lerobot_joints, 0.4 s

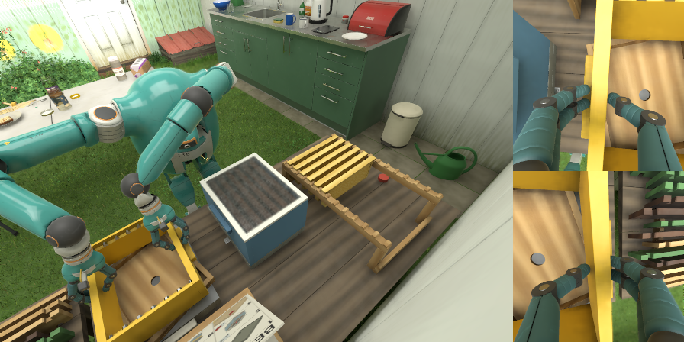R joints 88 97 -81 109 -101 73 -53, 468 -470 864, 13 -25 -96, -1 -97 25, 24, tips 0 -21 146, 12 19 146, -12 21 147. L joints 137 -8 -112 56 -69 64 -3, 471 -225 865, 34 7 -94, 1 -100 -7, 24, tips 0 21 146, 12 -20 147, -12 -20 147. Torso joints 426. Base. Camera 949 -186 1528, -61 37 -70, 58 81 -8
{"right_j1.pos": 88.4, "right_j2.pos": 97.1, "right_j3.pos": -81.2, "right_j4.pos": 108.9, "right_j5.pos": -100.8, "right_j6.pos": 72.5, "right_j7.pos": -53.1, "right_grip.pos": 19, "right_thumb_x.pos": 0.0, "right_thumb_y.pos": -20.7, "right_thumb_z.pos": 145.5, "right_index_x.pos": 11.5, "right_index_y.pos": 19.4, "right_index_z.pos": 146.5, "right_middle_x.pos": -11.5, "right_middle_y.pos": 21.0, "right_middle_z.pos": 146.5, "left_j1.pos": 136.6, "left_j2.pos": -7.7, "left_j3.pos": -112.4, "left_j4.pos": 56.1, "left_j5.pos": -69.3, "left_j6.pos": 63.7, "left_j7.pos": -3.3, "left_grip.pos": 19, "left_thumb_x.pos": 0.0, "left_thumb_y.pos": 21.3, "left_thumb_z.pos": 145.7, "left_index_x.pos": 11.5, "left_index_y.pos": -20.0, "left_index_z.pos": 147.0, "left_middle_x.pos": -11.5, "left_middle_y.pos": -19.9, "left_middle_z.pos": 146.9, "t1.pos": 425.6, "forward.pos": 0.0, "left.pos": 0.0, "turn_left.pos": 0.0}

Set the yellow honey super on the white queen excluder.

{"right_j1.pos": 88.4, "right_j2.pos": 97.2, "right_j3.pos": -81.2, "right_j4.pos": 109.0, "right_j5.pos": -100.8, "right_j6.pos": 72.6, "right_j7.pos": -53.1, "right_grip.pos": 0, "right_thumb_x.pos": 0.0, "right_thumb_y.pos": 4.9, "right_thumb_z.pos": 133.5, "right_index_x.pos": 11.5, "right_index_y.pos": -0.4, "right_index_z.pos": 138.5, "right_middle_x.pos": -11.5, "right_middle_y.pos": 1.4, "right_middle_z.pos": 138.8, "left_j1.pos": 136.7, "left_j2.pos": -7.6, "left_j3.pos": -112.3, "left_j4.pos": 56.4, "left_j5.pos": -69.4, "left_j6.pos": 63.6, "left_j7.pos": -3.2, "left_grip.pos": 0, "left_thumb_x.pos": 0.0, "left_thumb_y.pos": -5.4, "left_thumb_z.pos": 132.9, "left_index_x.pos": 11.5, "left_index_y.pos": 2.1, "left_index_z.pos": 138.4, "left_middle_x.pos": -11.5, "left_middle_y.pos": 1.7, "left_middle_z.pos": 138.2, "t1.pos": 425.6, "forward.pos": 0.1, "left.pos": 0.1, "turn_left.pos": 0.0}
